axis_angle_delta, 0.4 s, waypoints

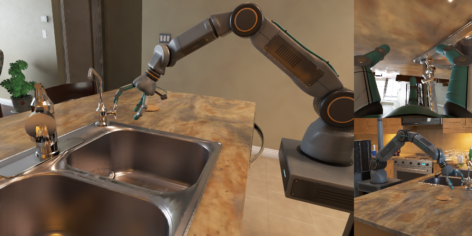R 776 62 963, 46 27 -85, -7 96 26, 107, tips 0 -61 147, 53 31 147, -53 31 147. Camera 313 820 1209, 31 -90 -30, -94 -34 6

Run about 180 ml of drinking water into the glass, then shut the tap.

position: -0.4 0.8 0.0; rotation: 0.41 -0.86 -0.29 0.1; gripper: 10.7; thumb: 0.0 0.0 0.0; index: 0.0 0.0 0.0; middle: 0.0 0.0 0.0
